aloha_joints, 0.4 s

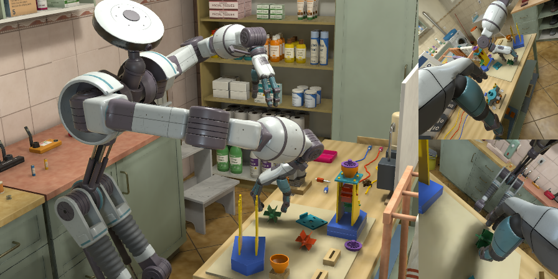R joints 118 18 -113 86 127 -90 -126, 614 0 916, 0 -1 -100, -99 -12 0, 59, tips 21 18 153, 30 97 155, 6 97 155. L joints 96 97 -52 132 110 -66 -7, 470 362 1194, 0 0 -100, -72 70 0, 119, tips 21 14 152, 30 -130 154, 6 -130 154. Torso joints 472. Camera 1132 -1714 1784, -38 87 -33, 92 38 -4
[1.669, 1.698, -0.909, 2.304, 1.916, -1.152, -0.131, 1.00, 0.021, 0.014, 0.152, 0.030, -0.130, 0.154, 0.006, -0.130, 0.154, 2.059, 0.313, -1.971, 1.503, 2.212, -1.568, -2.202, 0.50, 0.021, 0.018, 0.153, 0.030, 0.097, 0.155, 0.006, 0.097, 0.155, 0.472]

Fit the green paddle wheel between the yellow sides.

[1.668, 1.698, -0.910, 2.304, 1.916, -1.151, -0.131, 1.00, 0.022, 0.014, 0.152, 0.030, -0.130, 0.154, 0.006, -0.130, 0.154, 2.048, 0.312, -1.974, 1.498, 2.205, -1.557, -2.211, 0.24, 0.021, 0.033, 0.153, 0.030, 0.079, 0.155, 0.006, 0.079, 0.155, 0.472]
